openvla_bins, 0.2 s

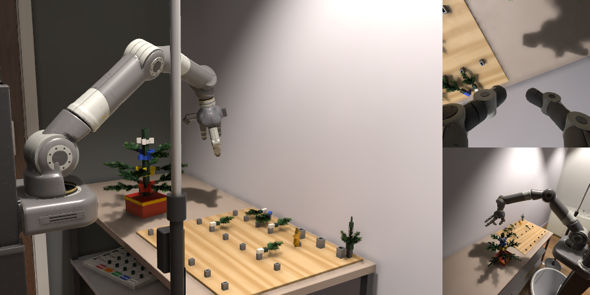R -20 4 1995, 18 92 36, -14 -33 93, 26, tips 0 -25 176, 30 125 157, 0 23 178, -30 124 157. Base. Camera 1436, 1 -98 -21

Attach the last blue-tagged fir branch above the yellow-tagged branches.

156 149 116 132 108 118 43 128 128 128 128 128 128 128 128 128 128 128 128 128 128 128
